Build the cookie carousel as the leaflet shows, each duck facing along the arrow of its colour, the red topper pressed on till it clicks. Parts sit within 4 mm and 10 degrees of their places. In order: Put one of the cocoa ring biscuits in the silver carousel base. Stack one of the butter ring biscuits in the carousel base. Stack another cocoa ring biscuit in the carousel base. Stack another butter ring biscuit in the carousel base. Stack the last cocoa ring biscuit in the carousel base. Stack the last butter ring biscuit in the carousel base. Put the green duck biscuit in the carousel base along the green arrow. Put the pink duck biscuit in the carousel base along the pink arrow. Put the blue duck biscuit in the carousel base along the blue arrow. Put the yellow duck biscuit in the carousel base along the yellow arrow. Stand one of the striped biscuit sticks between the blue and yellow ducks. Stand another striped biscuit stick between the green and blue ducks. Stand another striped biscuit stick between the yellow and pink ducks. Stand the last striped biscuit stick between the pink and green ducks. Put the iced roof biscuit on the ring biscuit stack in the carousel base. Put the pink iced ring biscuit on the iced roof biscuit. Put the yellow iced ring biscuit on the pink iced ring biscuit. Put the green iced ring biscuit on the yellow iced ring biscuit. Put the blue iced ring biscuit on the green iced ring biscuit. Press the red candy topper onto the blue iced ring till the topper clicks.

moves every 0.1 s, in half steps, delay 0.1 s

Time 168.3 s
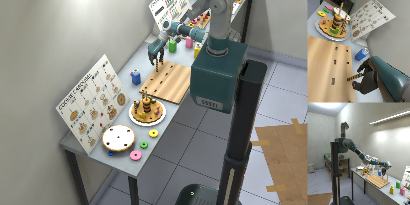C546 R493864675500600500417500444017t515525624i515569626m506544574r490540566l478539560e564794633

Rt500504500i501493500
Rt500504500i501493500
Rt500504500i501493500
Rt500504500i501493500
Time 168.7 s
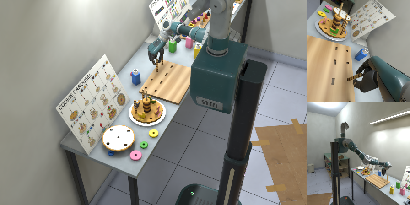C546 R493864675500600500417500444007t515530624i516560626m506544574r490540566l478539560e564794633

Rt500504500i501493500
Rt500504500i501493499
Rt500504499i500494498
Rt501511496i501489495m500500497r500500497l501501498
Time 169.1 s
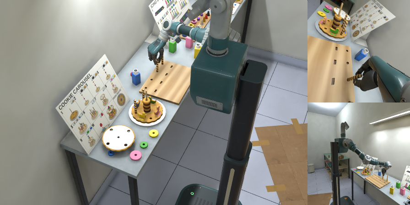C546 R493864675500600500417500444003t515532625i517555627m506544574r490540566l478539560e564794633

Rt502518494i503484493
R500494497t502518494i503483493m500500497r500500497l501501497
R500476494m500500497r500500497
R502454493i502482493m500500497r500500497l500500498
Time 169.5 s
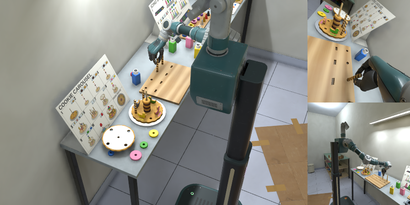C546 R493863675500600500417500444000t515534624i516555626m506544571r490540563l479540557e564794633

R502432480500498500500m500500497r500500497l500500498
R499414464500496500500m500500497r500500497l500500498
R498408449500496500500
R496408440500496500500m500500497r500501497l500501498
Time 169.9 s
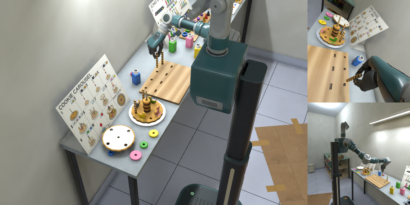C546 R493847670500600500418500443000t515534624i516554626m507544567r490540560l479540554e572790635

R496410437500494500500
R496412437500494500500m500500497l500501498e530464514
R495418430497494500500
R495424423497494500500m500501498r500501499l500501499
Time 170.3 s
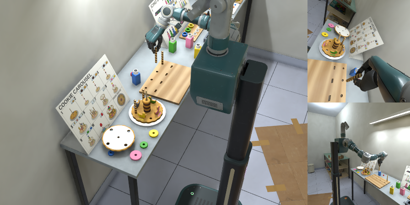C546 R492828656500600501420501439000t515534624i516554626m507544564r490541557l478541552e582783638

R494434413498494501500
R495446405500494500500
R494458400500494500500r499502499
R492472396498494501500
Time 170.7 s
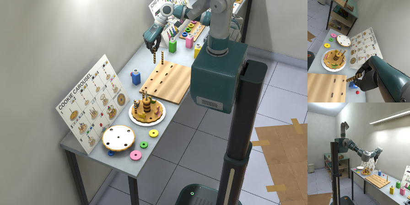C546 R490814637500600501423501436001t515534624i516554626m507545562r490542556l478542551e585778639

R493484393498494501500
R493494393499494498500
R491504392499494498500
R493516393498494501500
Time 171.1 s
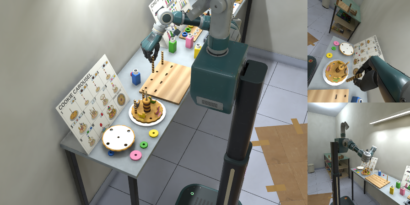C546 R488812614500600501426501432001t515534624i516554626m507545562r489543556l478542551e583781639

R494532397498494501500
R495546405500494500500
R494564419500492500500
R497580434498492501500
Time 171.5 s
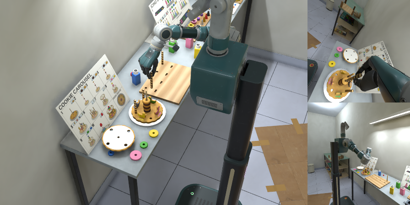C546 R487820593500600501430501429001t515534624i516554626m507545562r489543556l478542551e578790635

R498594452498494501500
R499600462500496500500
R500598469501496502500
R499590474501496502500
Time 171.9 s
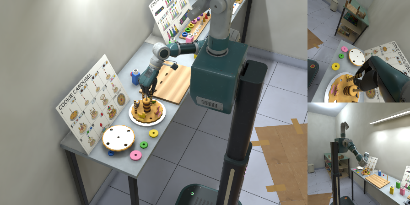C546 R486841583500600500433500426001t515534624i516554626m507545562r489543556l478542551e577800627

R501570483500496500500
R502546493
R502522499
R502508499
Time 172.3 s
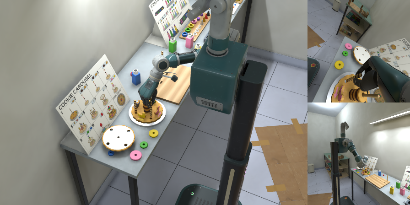C546 R486855581500600500434500425001t515534624i516554626m507545562r489543556l478542551e577805622

R500500497501500502500
hold
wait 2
R500500497
R499502496
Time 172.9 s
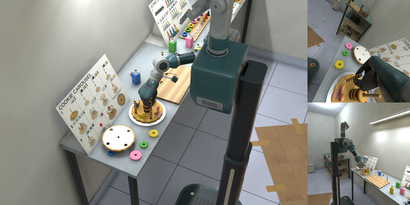C546 R485855581500600500434500425001t515534624i516554626m507545562r489543556l478542551e578805622

R498504494
R496504495
R499504498
R502506499
